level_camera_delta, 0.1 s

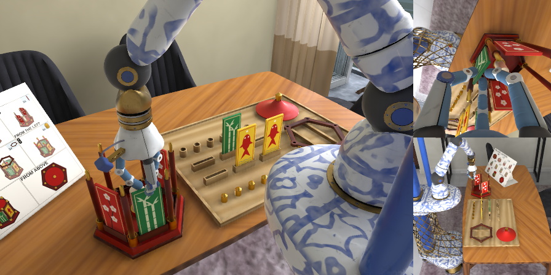R -132 448 486, -1 100 0, -51 0 86, 14, tips 0 -18 146, 11 8 145, -11 8 146. Base. Camera 1366, -1 57 82, 100 1 0

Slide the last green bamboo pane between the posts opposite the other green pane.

R504467506500500500513t500495501i507503501m493502501 B500500500
